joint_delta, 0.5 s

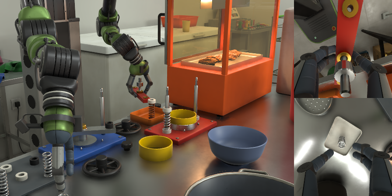R joints 26 44 50 -13 -56 -160, 701 -543 113, -1 0 -100, -74 68 0, 44, tips 0 -31 146, 12 30 147, -12 30 146. L joints -31 -44 133 -40 -90 -88, 209 227 34, 0 0 -100, 49 87 0, 29, tips 0 25 145, 12 -21 145, -12 -21 146. Torso joints 656. Base. Camera 1282 -932 488, -63 72 -29, 75 66 0

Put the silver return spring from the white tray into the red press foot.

R502521402487575520501t500500500i500500500m500500500 L501501502500499498485t500466485i500529485m500529487 B500500500
